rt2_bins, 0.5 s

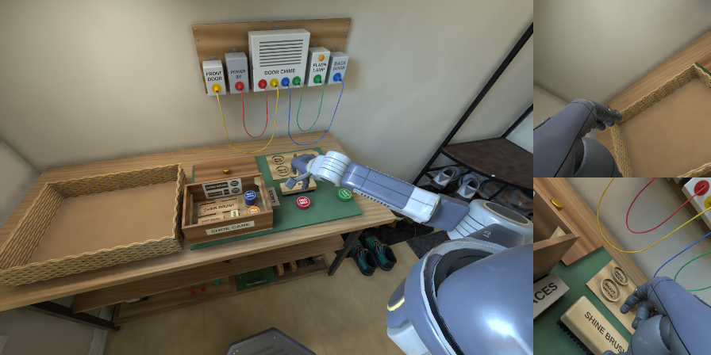R 550 -277 84, 19 -12 -98, 98 12 17, 34, tips 15 13 124, 15 80 125, 6 44 74, -10 40 66, -21 39 59. L 470 388 375, 0 0 -100, -100 0 0, 96, tips 15 12 123, 21 -106 124, 4 -106 125, -13 -107 122, -28 -104 102. Base. Head -17 46. Camera 110 -23 606, 66 -20 -72, -29 -96 0

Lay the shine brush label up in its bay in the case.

0 128 128 102 128 128 128 181 128 132 128 128 124 128 128 128 128 128 128 128 128 128 128 128 128 128 128 128 128 0 128 128 128 128 128 128 128 128 128 128 128 128 128 128 128 128 128 128 128 128
